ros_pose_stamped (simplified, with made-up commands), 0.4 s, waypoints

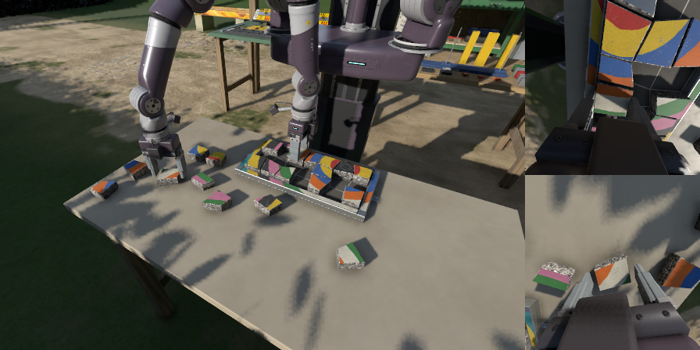R 520 -333 835, 0 0 -100, 42 -91 0, 76. L 242 -33 845, 0 0 -100, 100 1 0, 60. Base. Camera 890 214 1322, -66 -39 -64, -51 86 -1
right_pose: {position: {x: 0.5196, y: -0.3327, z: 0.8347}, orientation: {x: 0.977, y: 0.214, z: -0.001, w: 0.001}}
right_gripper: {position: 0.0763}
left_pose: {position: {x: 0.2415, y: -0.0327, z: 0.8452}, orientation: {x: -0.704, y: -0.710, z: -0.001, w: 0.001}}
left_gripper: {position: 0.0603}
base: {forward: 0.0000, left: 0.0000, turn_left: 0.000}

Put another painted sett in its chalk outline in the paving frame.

right_pose: {position: {x: 0.5197, y: -0.3322, z: 0.8327}, orientation: {x: 0.977, y: 0.214, z: 0.000, w: 0.001}}
left_pose: {position: {x: 0.2413, y: -0.0317, z: 0.8412}, orientation: {x: -0.705, y: -0.709, z: -0.001, w: -0.001}}
left_gripper: {position: 0.0477}
base: {forward: 0.0003, left: -0.0001, turn_left: 0.000}
